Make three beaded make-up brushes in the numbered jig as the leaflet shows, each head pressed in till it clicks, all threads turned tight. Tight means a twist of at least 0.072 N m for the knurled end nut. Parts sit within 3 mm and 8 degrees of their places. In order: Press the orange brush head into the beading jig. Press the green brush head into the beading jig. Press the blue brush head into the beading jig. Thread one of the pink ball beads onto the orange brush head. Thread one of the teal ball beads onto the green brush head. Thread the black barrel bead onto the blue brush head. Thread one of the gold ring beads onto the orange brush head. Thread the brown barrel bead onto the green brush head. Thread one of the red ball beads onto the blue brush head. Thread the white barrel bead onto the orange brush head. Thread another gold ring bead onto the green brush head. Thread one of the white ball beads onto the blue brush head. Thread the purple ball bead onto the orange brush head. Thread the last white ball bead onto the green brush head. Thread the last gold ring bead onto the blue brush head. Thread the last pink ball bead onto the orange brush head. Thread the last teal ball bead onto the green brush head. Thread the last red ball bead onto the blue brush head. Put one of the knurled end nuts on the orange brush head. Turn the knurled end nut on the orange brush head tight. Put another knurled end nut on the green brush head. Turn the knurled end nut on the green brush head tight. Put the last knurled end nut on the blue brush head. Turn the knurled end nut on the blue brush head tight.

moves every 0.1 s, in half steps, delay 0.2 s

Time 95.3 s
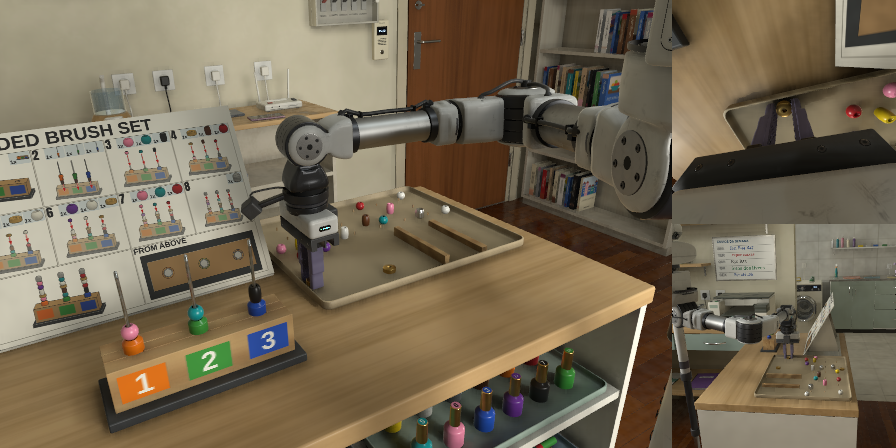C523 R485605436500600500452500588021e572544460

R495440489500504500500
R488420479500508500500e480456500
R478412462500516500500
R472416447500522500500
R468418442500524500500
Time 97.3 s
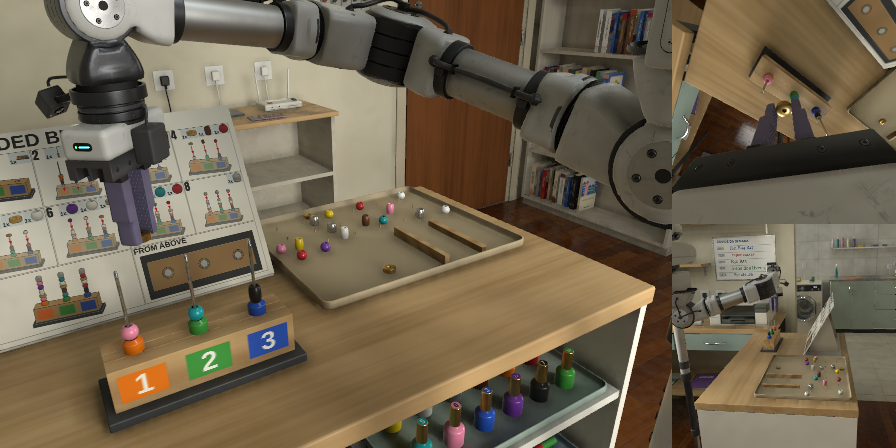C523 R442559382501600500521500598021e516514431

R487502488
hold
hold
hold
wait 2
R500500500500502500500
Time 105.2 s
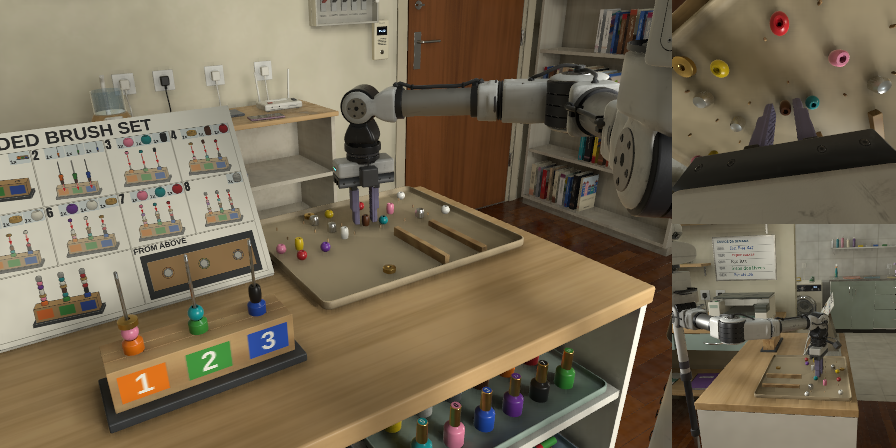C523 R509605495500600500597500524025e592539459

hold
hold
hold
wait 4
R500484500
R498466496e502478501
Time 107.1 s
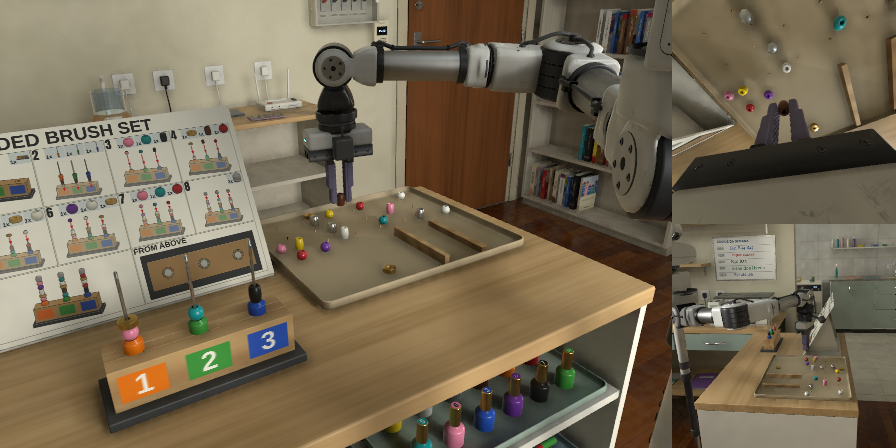C523 R497584471500600501597500524015e586527459

R454462411
R455462412
R455460412
R454460411
R454460411502500501500e439470485
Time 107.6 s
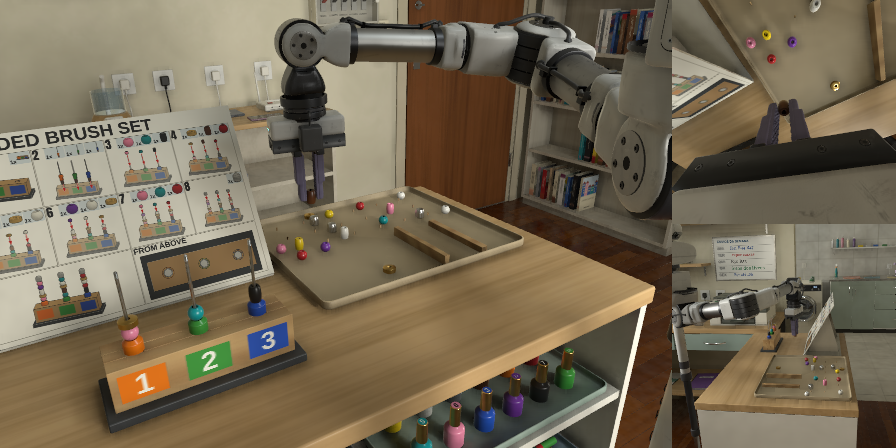C523 R484572446500600500597500524015e573520458

R454464411e437468481
R452468410e432472477
R452472410e429480475
R452478407e427482471
R451484404e426482465
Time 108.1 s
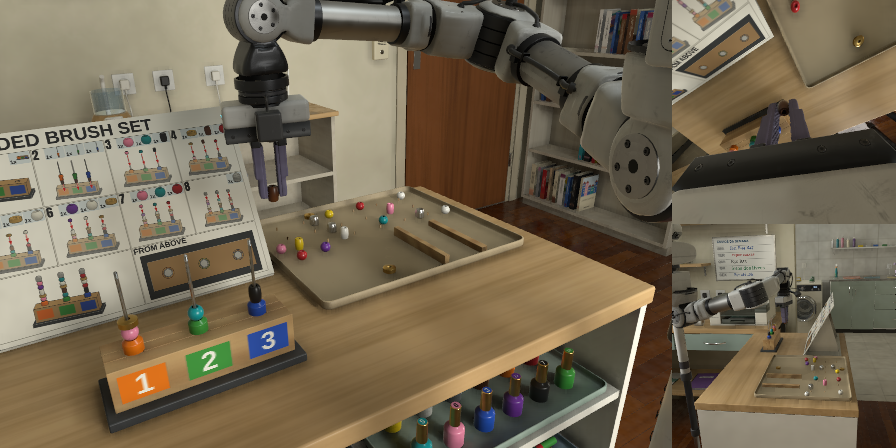C523 R472562422500600501597499523015e556513454

R450490406499500502500e424488462
R452494407e428492459
R455496412e432492457
R459500420e438496459
R470500443e455498470
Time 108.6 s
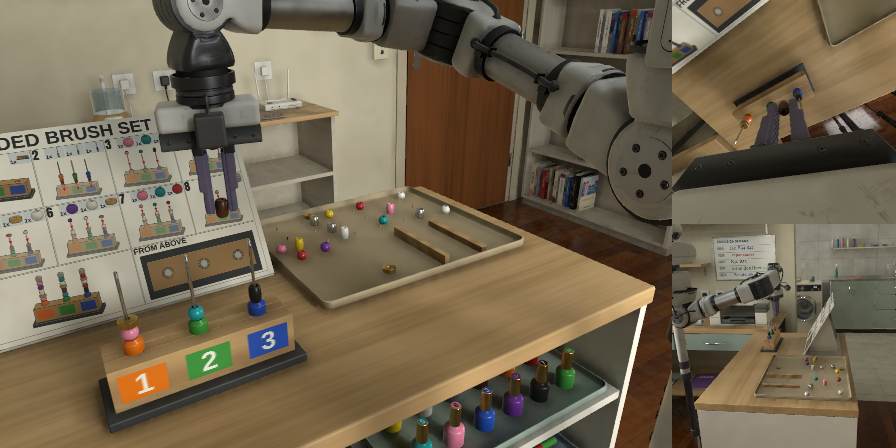C523 R460558397501600500597499523015e536509444

R480500466e474500481
R492500484e490498490
Re497500498
hold
hold
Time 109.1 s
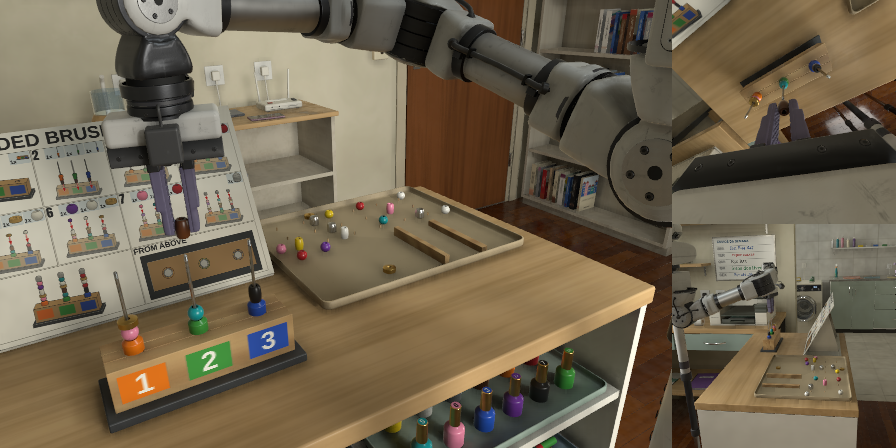C523 R453558384501600500597499523015e526508437

hold
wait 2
R498512499
R497524498
R498532499
R499532502
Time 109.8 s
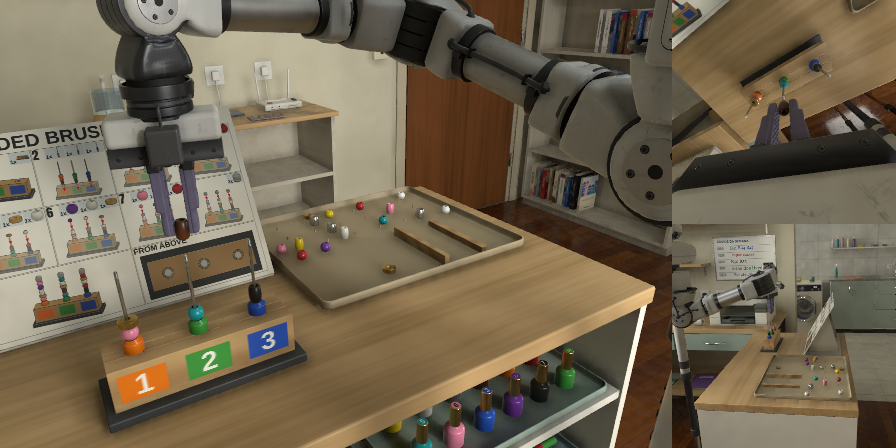C523 R453559384501600500597499523015e525509437

R499536502
R500542500
R502554501e502518507
R502562501500500503500
R502556501
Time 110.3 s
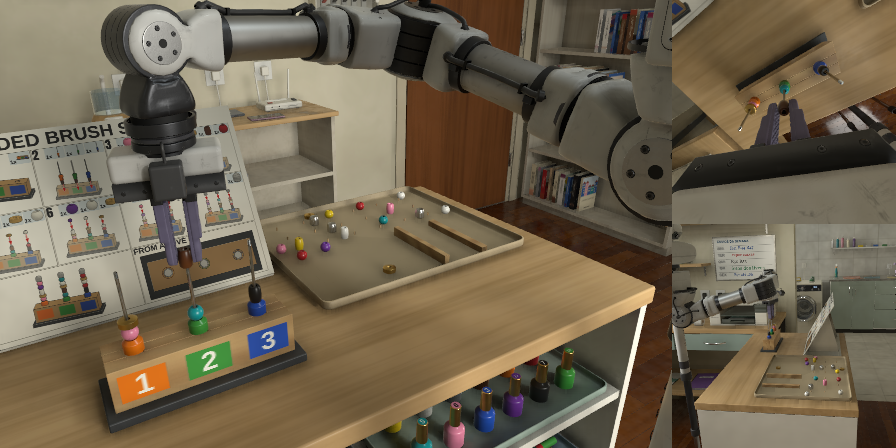C523 R453569384501600500597499523015e524514438

R500540500
R500522500
hold
hold
hold
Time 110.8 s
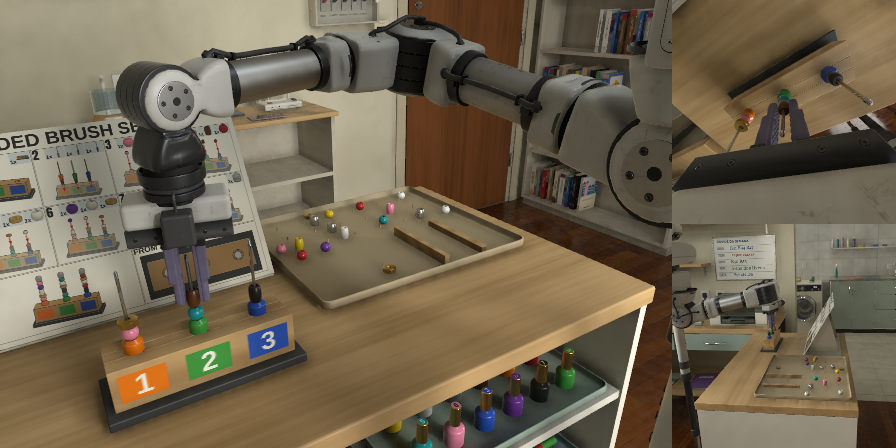C523 R453581384500600500597500523015e525519440

R500500500500500500512
hold
hold
hold
hold
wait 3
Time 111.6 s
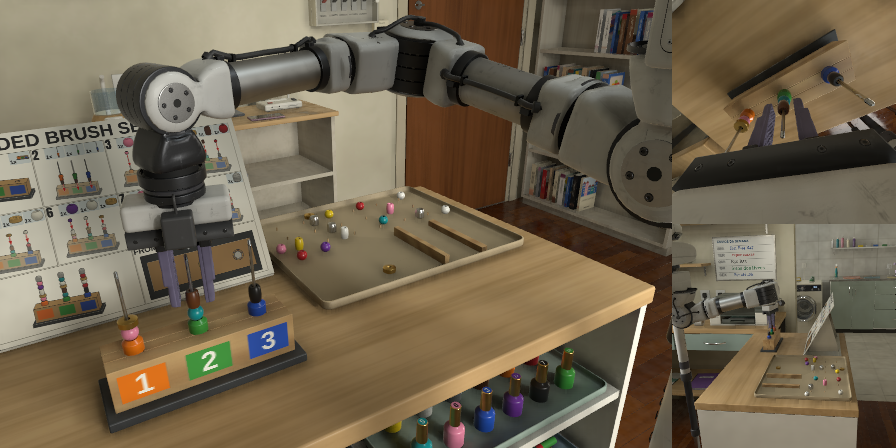C523 R453581384500600500597500523027e525519440

R500482500
R500462500
R501432498e503464492
R505412504e510454493
R521414528e530458507
R539436556500502497500e553472526
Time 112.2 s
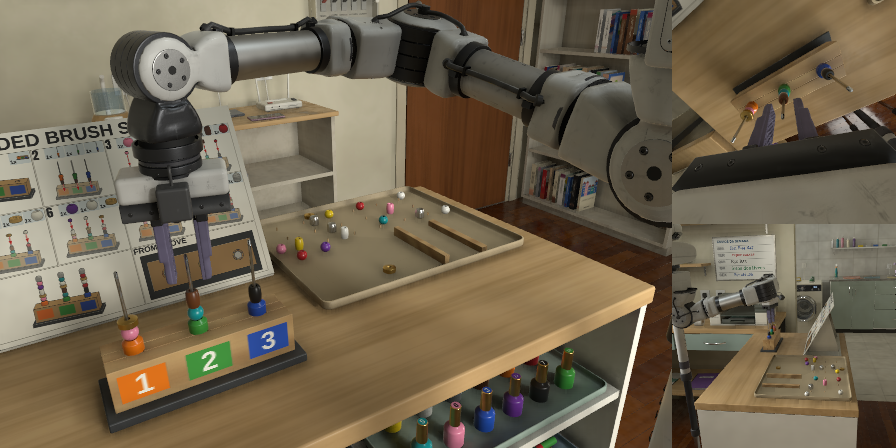C523 R453570384500600500597500523027e525515439

R552470578500504497500
R556496589501504498500
R555516595500504500500
R548526597500504500500e579518541
R541536597500506500500e572520533
